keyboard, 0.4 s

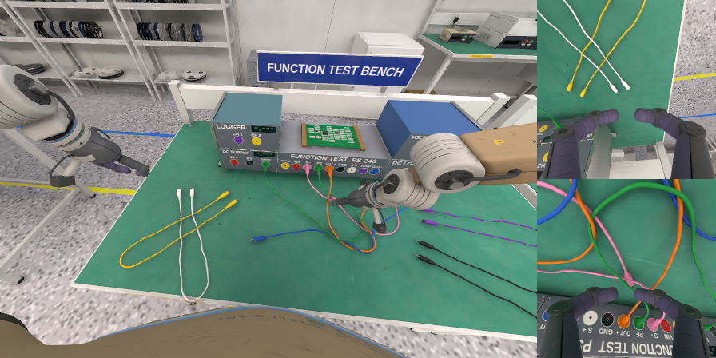R 244 481 312, -8 89 46, -99 0 -16, 19, tips 0 -19 129, 0 17 131. L -335 341 305, 6 96 29, -98 0 20, 19, tips 0 18 130, 0 -17 130. Base. Camera 1384, 0 77 64, 100 0 0

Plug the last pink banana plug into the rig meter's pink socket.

R> d1 f14 s23 e2 z3 thumb 0 -1 1 index 0 1 0 L> x1
